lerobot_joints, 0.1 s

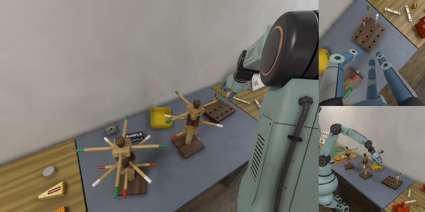R joints 47 18 100 8 29 116, 402 -437 271, 31 -36 -88, -94 -27 -22, 29, tips 0 -32 146, 14 13 156, -15 9 156. Torso joints 273. Base. Head -29 42. Camera 46 170 730, 65 -35 -67, -48 -88 0
{"j1.pos": 46.9, "j2.pos": 17.6, "j3.pos": 99.7, "j4.pos": 7.8, "j5.pos": 29.1, "j6.pos": 115.9, "grip.pos": 21, "thumb_x.pos": 0.0, "thumb_y.pos": -31.7, "thumb_z.pos": 146.3, "index_x.pos": 14.4, "index_y.pos": 12.9, "index_z.pos": 156.2, "middle_x.pos": -14.7, "middle_y.pos": 8.6, "middle_z.pos": 155.9, "t1.pos": 273.3, "forward.pos": 0.0, "left.pos": 0.0, "turn_left.pos": 0.0, "pan.pos": -28.6, "tilt.pos": 42.3}

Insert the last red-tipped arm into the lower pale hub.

{"j1.pos": 45.3, "j2.pos": 18.3, "j3.pos": 103.4, "j4.pos": 0.1, "j5.pos": 16.9, "j6.pos": 118.8, "grip.pos": 20, "thumb_x.pos": 0.0, "thumb_y.pos": -30.9, "thumb_z.pos": 146.3, "index_x.pos": 14.2, "index_y.pos": 12.7, "index_z.pos": 156.2, "middle_x.pos": -14.6, "middle_y.pos": 8.2, "middle_z.pos": 155.7, "t1.pos": 273.3, "forward.pos": 0.0, "left.pos": 0.1, "turn_left.pos": 0.0, "pan.pos": -28.4, "tilt.pos": 42.3}
